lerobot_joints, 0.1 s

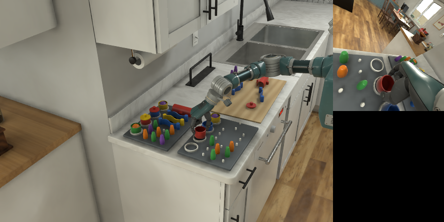R joints 79 10 -86 82 63 -57 26, 572 182 65, 1 0 -100, 64 77 1, 29, tips 15 17 125, 15 77 125, 6 45 62, -10 42 56, -22 42 51. Torso joints 736. Base. Camera -31 1332 955, 48 -71 -52, -84 -53 -5
{"j1.pos": 78.9, "j2.pos": 10.2, "j3.pos": -85.6, "j4.pos": 82.5, "j5.pos": 62.8, "j6.pos": -56.6, "j7.pos": 26.2, "grip.pos": 30, "thumb_x.pos": 14.9, "thumb_y.pos": 16.9, "thumb_z.pos": 124.6, "index_x.pos": 15.0, "index_y.pos": 76.5, "index_z.pos": 125.1, "middle_x.pos": 6.5, "middle_y.pos": 45.0, "middle_z.pos": 62.2, "ring_x.pos": -10.4, "ring_y.pos": 42.2, "ring_z.pos": 55.9, "little_x.pos": -22.0, "little_y.pos": 42.0, "little_z.pos": 50.8, "t1.pos": 736.2, "forward.pos": 0.0, "left.pos": 0.0, "turn_left.pos": 0.0}

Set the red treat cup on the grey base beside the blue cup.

{"j1.pos": 78.8, "j2.pos": 9.9, "j3.pos": -85.6, "j4.pos": 82.0, "j5.pos": 62.8, "j6.pos": -56.4, "j7.pos": 26.1, "grip.pos": 14, "thumb_x.pos": 15.3, "thumb_y.pos": 28.6, "thumb_z.pos": 123.2, "index_x.pos": 16.1, "index_y.pos": 65.0, "index_z.pos": 123.3, "middle_x.pos": 6.5, "middle_y.pos": 45.1, "middle_z.pos": 62.1, "ring_x.pos": -10.7, "ring_y.pos": 42.4, "ring_z.pos": 55.8, "little_x.pos": -21.3, "little_y.pos": 41.3, "little_z.pos": 51.0, "t1.pos": 736.1, "forward.pos": 0.0, "left.pos": 0.0, "turn_left.pos": 0.0}
